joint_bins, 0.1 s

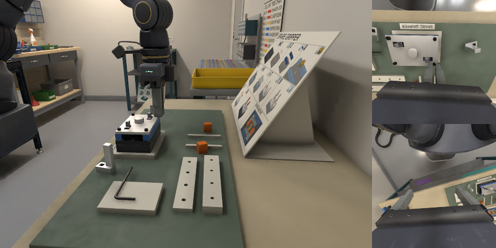R joints -48 -4 -9 113 -16 84 43, 274 -121 320, 0 0 -100, 0 100 0, 110. L joints 18 31 6 103 -32 46 18, 450 315 83, 0 0 -100, -15 99 0, 7. Torso joints 535. Base. Camera 693 -207 266, -29 89 -36, 95 31 -1

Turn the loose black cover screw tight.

128 128 128 128 128 128 128 255 128 128 128 128 128 128 127 0 128 128 128 128
